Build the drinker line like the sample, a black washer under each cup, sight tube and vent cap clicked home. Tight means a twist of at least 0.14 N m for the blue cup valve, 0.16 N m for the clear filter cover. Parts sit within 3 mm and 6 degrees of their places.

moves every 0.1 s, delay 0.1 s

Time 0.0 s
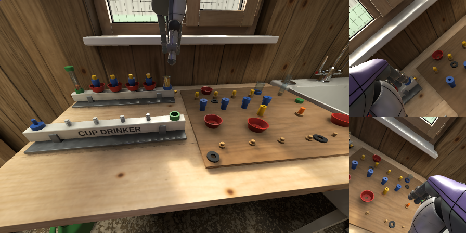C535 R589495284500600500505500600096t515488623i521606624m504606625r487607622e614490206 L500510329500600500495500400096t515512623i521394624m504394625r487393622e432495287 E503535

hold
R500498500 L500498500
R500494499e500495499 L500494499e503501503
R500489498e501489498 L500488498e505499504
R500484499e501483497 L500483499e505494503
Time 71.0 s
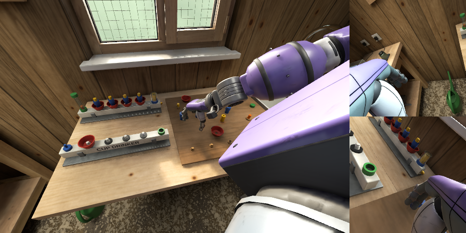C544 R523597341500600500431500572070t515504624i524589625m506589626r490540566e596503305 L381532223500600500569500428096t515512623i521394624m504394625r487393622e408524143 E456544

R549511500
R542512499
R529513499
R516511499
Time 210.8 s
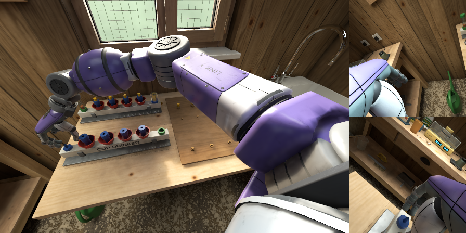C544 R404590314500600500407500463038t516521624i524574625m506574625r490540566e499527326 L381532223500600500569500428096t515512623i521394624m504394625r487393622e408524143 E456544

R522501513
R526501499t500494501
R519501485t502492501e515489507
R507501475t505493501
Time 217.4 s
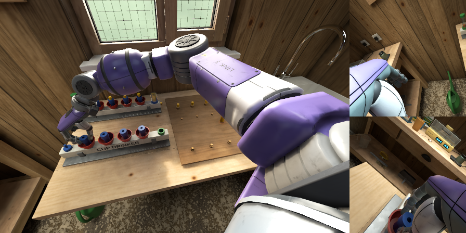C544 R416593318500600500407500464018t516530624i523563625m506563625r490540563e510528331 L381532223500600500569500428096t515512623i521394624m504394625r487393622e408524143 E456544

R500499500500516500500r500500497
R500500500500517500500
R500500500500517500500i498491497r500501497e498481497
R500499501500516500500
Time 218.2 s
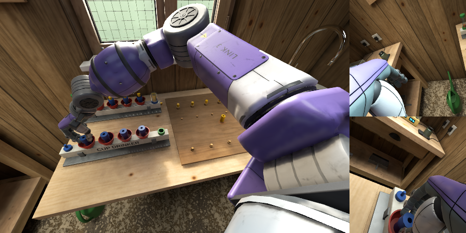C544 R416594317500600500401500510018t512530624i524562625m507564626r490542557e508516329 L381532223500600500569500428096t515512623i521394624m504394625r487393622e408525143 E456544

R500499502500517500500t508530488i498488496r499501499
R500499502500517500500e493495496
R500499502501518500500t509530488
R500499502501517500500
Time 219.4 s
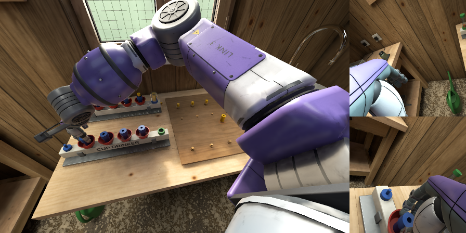C544 R416593317499600500416499555016t511531624i525560625m506563625r489543555e503513326 L381532223500600500569500428096t515512623i521394624m504394625r487393622e408524143 E456544

hold
hold
Ri496488495m500482491
hold
Rt509519494i498492497m500489495
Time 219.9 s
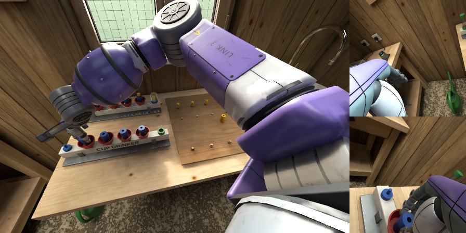C544 R416593317499600500415499552016t512531624i525561625m506563625r489543555e503514327 L381532223500600500569500428096t515512623i521394624m504394625r487393622e408524143 E456544

R500499500499501499500t501503499i500498499m499498499
Rt500499500i500501500m499501500
Rt500499500m499501500
R500496500t500499500i500502500m500502500
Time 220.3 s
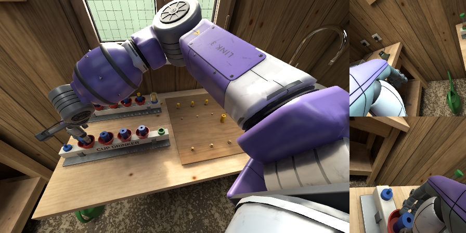C544 R416593317500600500415500553020t512529624i525563625m506564626r489543555e503514327 L381532223500600500569500428096t515512623i521394624m504394625r487393622e408524143 E456544

R500488500t500498500i500502500m500502500
R502480500t501493500i500507500m500507500r500499503
R507476502t503491500i499509500m500507499r500499505e509484500
R515476504t503494500i499507500r501499505e518482503
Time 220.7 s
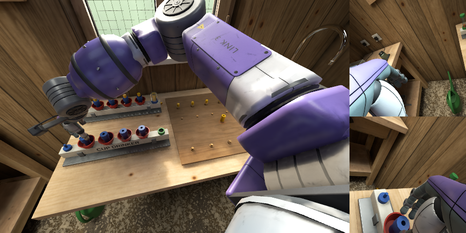C544 R417587318500600499415500553029t512525624i525567625m505569626r489542557e505511327 L381532223500600500569500428096t515512623i521394624m504394625r487393622e408524143 E456544

R528480508500501500500t502498500r501499505e529484507
R540485512m501500500r500499505e541488511
R549492515500501499500r500499505e549492512
R552496516500501499500r500499503
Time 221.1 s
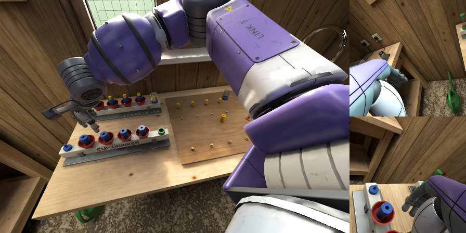C544 R430579322500600500416500554037t515521624i524572625m506573625r490541564e517505329 L381532223500600500569500428096t515512623i521394624m504394625r487393622e408525143 E456544

R552501515
R552503515500501500500e559516508
R552505515500502500500e559521504
R553506515e561526499
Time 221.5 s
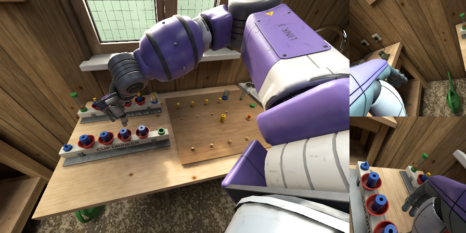C544 R453579328499600500417499555037t515521624i524572625m506572625r490540566e540507334 L381532223500600500569500428096t515512623i521394624m504394625r487393622e408524143 E456544

R552507515499501499500e560526493
R551509515499501499500
R551509515
R550509515500501499500
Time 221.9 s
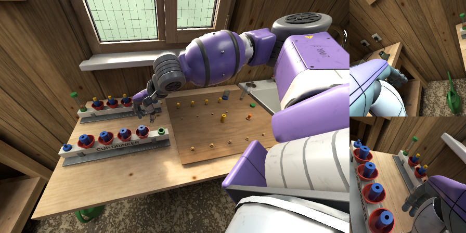C544 R475582335500600500418500557037t515521624i524572625m506572625r490540566e567518331 L381531223500600500569500428096t515512623i521394624m504394625r487393622e408524143 E456544

R551509516500502499500
R552510516
R552510515500502500500
R552511515
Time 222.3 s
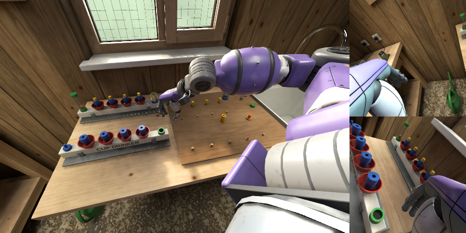C544 R498586342500600500419500558037t515521624i524572625m506572625r490540566e589530318 L381532223500600500569500428096t515512623i521394624m504394625r487393622e408524143 E456544

R551510515
R550510515500501499500
R551511516
R550511515500501499500e516513467
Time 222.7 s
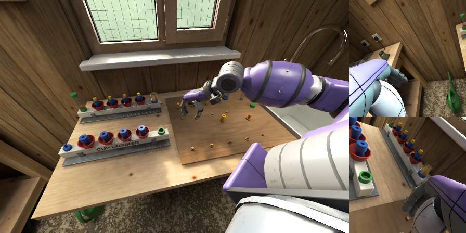C544 R520591348500600500420500560037t515521624i524572625m506572625r490540566e604540300 L381532223500600500569500428096t515512623i521394624m504394625r487393622e408524143 E456544

R552510515
R550510515500501500500
R552511515e508508476
R548510514500501500500e504509483
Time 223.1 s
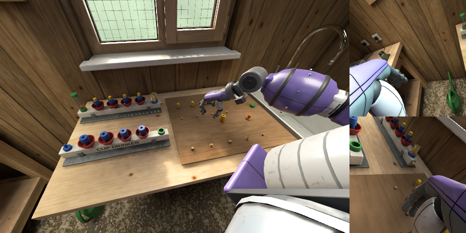C544 R542595355500600500421500561037t515521624i524572625m506572625r490540566e610544287 L381532223500600500569500428096t515512623i521394624m504394625r487393622e408524143 E456544

R543510513500501499500e503505488
R534509511500501499500e501504494
R524509507e501503495
R514507504
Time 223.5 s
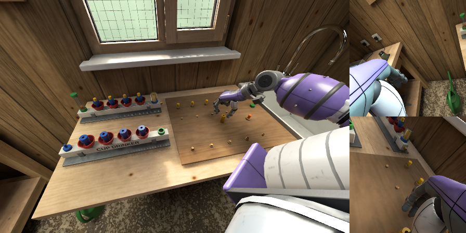C544 R559599360500600500422500562037t515521624i524572625m506572625r490540566e612547281 L381532223500600500569500428096t515512623i521394624m504394625r487393622e408524143 E456544

R505504502
hold
hold
hold
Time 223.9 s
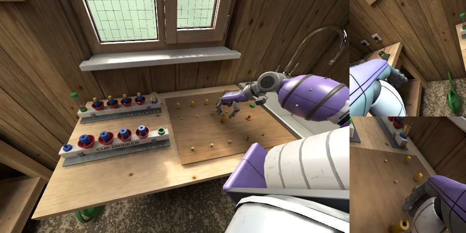C544 R561601361500600500422500562037t515521624i524572625m506572625r490540566e612547281 L381532223500600500569500428096t515512623i521394624m504394625r487393622e408524143 E456544

R499505503t500504500i499497500m500496500
R499510505t500510500i499491500m500490500
R499512504t500511500i500489500m500488500
R500512501t500511500i500489500m500490500
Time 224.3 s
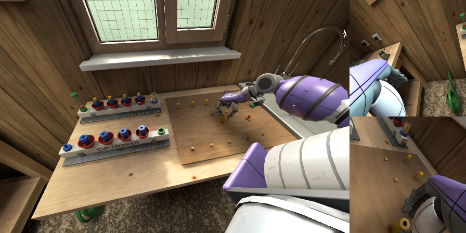C544 R561604362500600500422500562025t515526624i524567625m506566625r490540566e611547282 L381532223500600500569500428096t515512623i521394624m504394625r487393622e408524143 E456544

R500508500t500503500i500496500m500495500
Ri500496500m500499500
Rt501502499i499500500m500499499
Rt501508497i499498499m500497498r500500498
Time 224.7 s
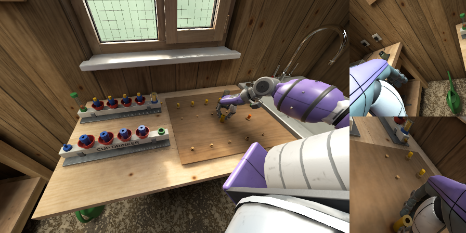C544 R561606362500600500422500562014t514531624i524560625m506560625r490540566e611548283 L381532223500600500569500428096t515512623i521394624m504394625r487393622e408524143 E456544

Rt502511497i499497499m500496498r500500497
Rt501510497i499496498
R500499500i499495499m499495499r500500497
R499491500i499494498r500500497
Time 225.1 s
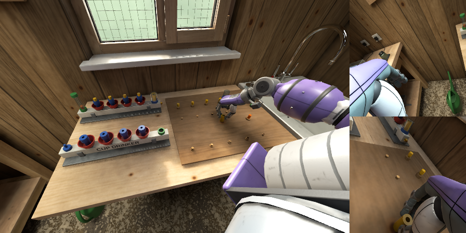C544 R561606362500600500422500562012t515533624i523561625m507559625r490540563e611548283 L381532223500600500569500428096t515512623i521394624m504394625r487393622e408524143 E456544

R495482499
R485474495500501500500t500508498m500495498r500500497e501497499
R474471492e500496503
R462472489500501500500e498494509
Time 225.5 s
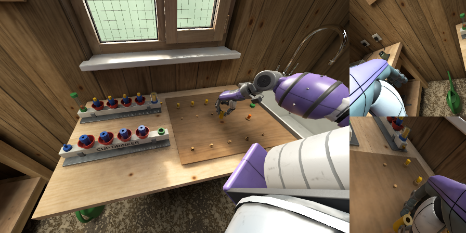C544 R556598361500600500422500563011t515533624i523560625m506559625r490540559e611547283 L381532223500600500569500428096t515512623i521394624m504394625r487393622e408524143 E456544

R453477487t500509497i499496499m500496498r500501498e497492514
R449480486500501500500e494491520
R449484485e491490525
R447485485500501501500r500501499e488488529
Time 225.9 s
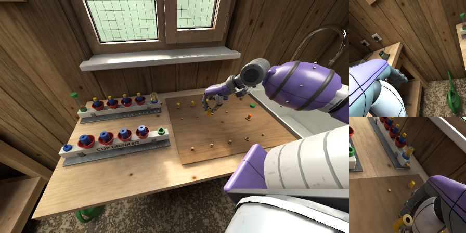C544 R537588355501600500423501564012t515533624i523561625m506559625r490541557e610543288 L381532223500600500569500428096t515512623i521394624m504394625r487393622e408524143 E456544

R447488485500502501500e485488532
R448490485e479486536
R447490484500501500500i500495498r500501499e475484539
R448490485500501500500
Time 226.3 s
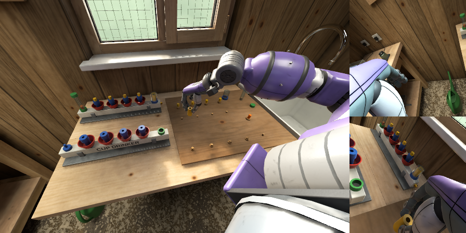C544 R513583348500600500424500565012t515533623i523561625m506559625r490542556e603538302 L381532223500600500569500428096t515512623i521394624m504394625r487393622e408524143 E456544

R448491485
R445491484500502501500
R446492484
R447493484e447476531
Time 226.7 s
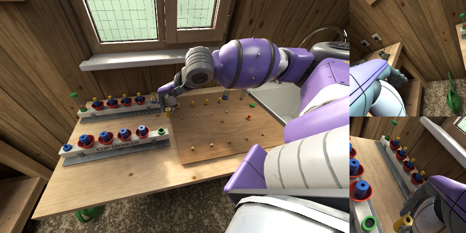C544 R490579341500600500426500567011t515533623i524560625m506559625r490543556e587528320 L381532223500600500569500428096t515512623i521394624m504394625r487393622e408524143 E456544

R448493485500501500500e444476527
R446493485500502501500e440478522
R445494484e437481516
R447494484500501500500
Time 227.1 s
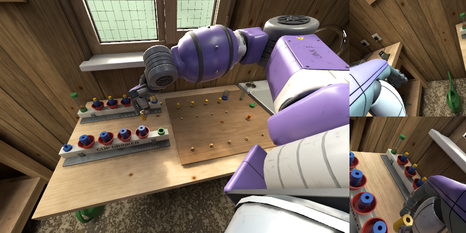C544 R467577335500600500427500568011t515533623i524560625m506559625r490543556e563518332 L381532223500600500569500428096t515512623i521394624m504394625r487393622e408524143 E456544

R447495484500501500500
R445495484500501501500
R447498485500501501500e443492496
R447499485t499508498i499496499
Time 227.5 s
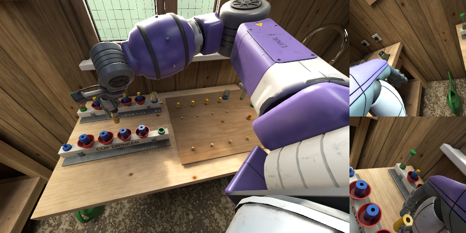C544 R444574328500600499428501569011t515533623i524560625m506559625r490543556e536512335 L381531223500600500569500428096t515512623i521394624m504394625r487393622e408524143 E456544

R447500484501501500500
R447503483500502500500
R447503485e449503481
R447508485501501501500e449507477
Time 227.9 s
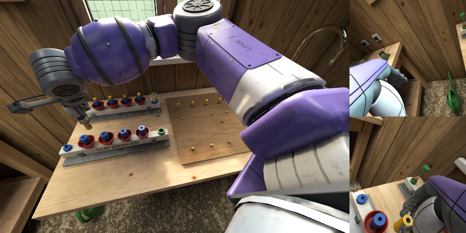C544 R421575321501600499430501571011t514533624i524560625m506559625r490543556e512512330 L381532223500600500569500428096t515512623i521394624m504394625r487393622e408524143 E456544

R449512485501501501500e452512475
R459518488t501509498i499496499m500495498e461514477
R469522492
R482523496
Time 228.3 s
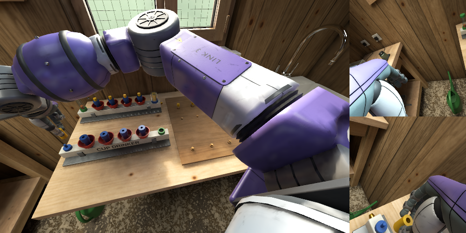C544 R401581315501600499430501572011t514533624i524560625m506559625r490543556e492517320 L381532223500600500569500428096t515512623i521394624m504394625r487393622e408524143 E456544

R493519499
R499510501
hold
hold
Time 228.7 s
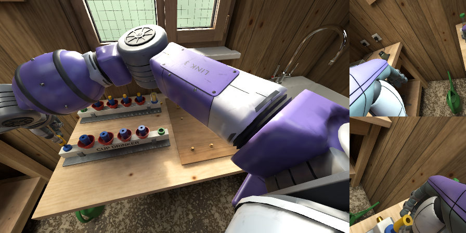C544 R398587314500600500430500572011t514533624i524560625m506559625r490543556e487522316 L381532223500600500569500428096t515512623i521394624m504394625r487393622e408524143 E456544

R500500500500501500500
hold
hold
R500501500
R501502499
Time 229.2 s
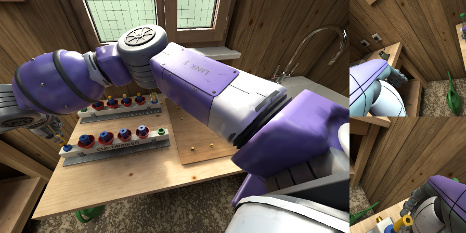C544 R398587314500600500431500572011t514533624i524560625m506559625r490543556e487522316 L381532223500600500569500428096t515512623i521394624m504394625r487393622e408524143 E456544

R501504498
R500505499
R500506499
R500506500
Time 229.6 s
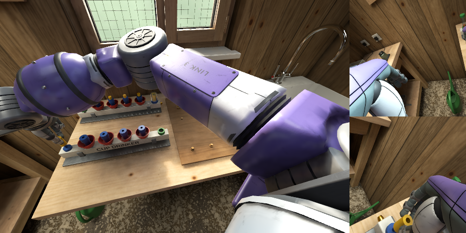C544 R398589314500600500431500572011t514533624i524560625m506559625r490543556e486523316 L381532223500600500569500428096t515512623i521394624m504394625r487393622e408524143 E456544

R500506500
R500505500
R500505500
R500505500
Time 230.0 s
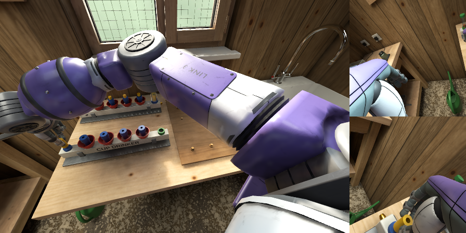C544 R398591313500600500431500572011t514533624i524560625m506559625r490543556e486524316 L381532223500600500569500428096t515512623i521394624m504394625r487393622e408524143 E456544

R500505500
hold
hold
Rt502509497i499495498
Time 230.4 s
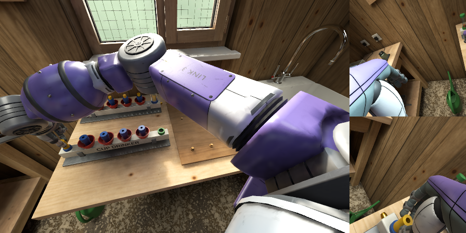C544 R398593313500600500431500572011t514533624i524560625m506559625r490543556e486525316 L381532223500600500569500428096t515512623i521394624m504394625r487393622e408524143 E456544

hold
Rt501507498i499496499m500496498
Rt500502500i500499500m500499500
Rt499500500i500501500m500501500
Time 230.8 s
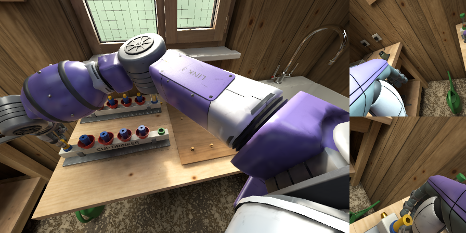C544 R398593313500600500431500572011t515533624i524560625m506559625r490543556e486525316 L381532223500600500569500428096t515512623i521394624m504394625r487393622e408524143 E456544

R500499500t499499500i500501500m500502500
R500498500t500498500i500502500m500502500
R500491500t500498500i500503500m500503500
R502483501t500495500i500506500m500507500r500499502
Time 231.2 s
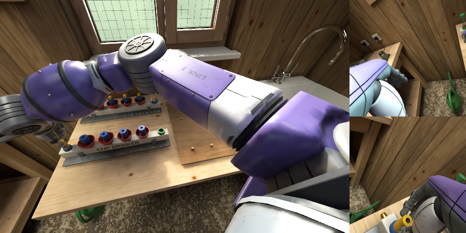C544 R398593313500600500431500572015t514531624i524561625m506561625r490543556e486525316 L381532223500600500569500428096t515512623i521394624m504394625r487393622e408524143 E456544

R508477504t500490500i500511500m500512500r500499505e507483505
R515476508t501485500i500515500m500516500r500499505
R528479515500501500500t501487500i500513500m500513500r500499505
R539483521500502500500m500508500r500499505
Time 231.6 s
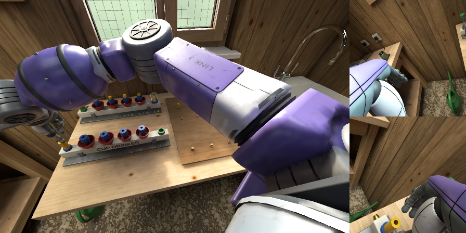C544 R401584315500600500431500572036t514521624i524572625m506572625r490542560e490519319 L381532223500600500569500428096t515512623i521394624m504394625r487393622e408524143 E456544

R546487526500502500500r500499505e544486524
R548491526500502499500
R550494526499502499500
R550496526499502499500
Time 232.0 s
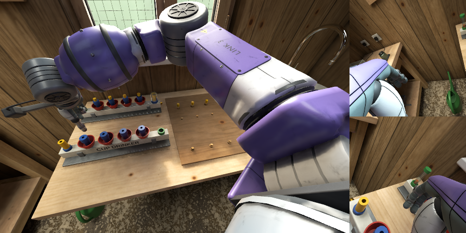C544 R420578325500600500433499574052t515513624i524580625m506580625r490540565e508514329 L381532223500600500569500428096t515512623i521394624m504394625r487393622e408524143 E456544

R549496527500503500500e551496511
R550497528
R549498526500502499500
R549500526499502499500
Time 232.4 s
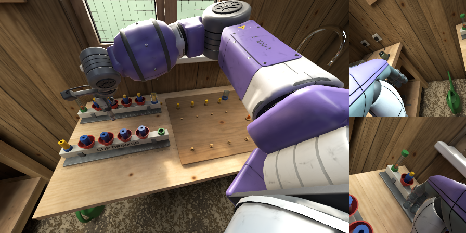C544 R441577337499600500436499576052t515513624i524580625m506580625r490540566e531514335 L381532223500600500569500428096t515512623i521394624m504394625r487393622e408525143 E456544

R548499526500502499500
R550499527500503499500e551506494
R549500526e548506491
R549500526500502500500
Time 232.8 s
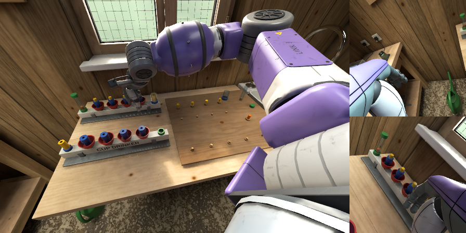C544 R463576348500600500438500579052t515513624i524580625m506580625r490540566e553516334 L381532223500600500569500428096t515512623i521394624m504394625r487393622e408524143 E456544

R548500526500503500500
R549502527
R549501527500502500500
R551502527500503500500
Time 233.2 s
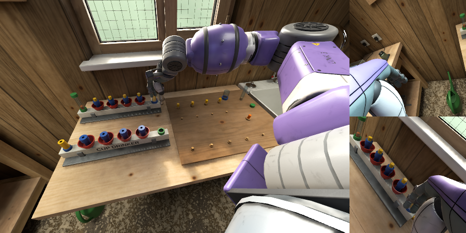C544 R484576360500600500441500580052t515513624i524580625m506580625r490540566e573522328 L381532223500600500569500428096t515512623i521394624m504394625r487393622e408524143 E456544

R550502526
R549502526500502499500
R548503526500502499500
R549504527500502500500
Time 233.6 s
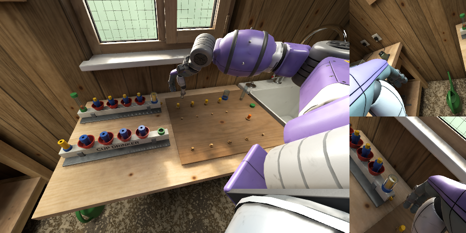C544 R505577371500600500443500582052t515513624i524580625m506580625r490540566e588528319 L381532223500600500569500428096t515512623i521394624m504394625r487393622e408524143 E456544

R550504527500503500500
R550504527e512511485
R549504526500502499500
R550505527500502500500
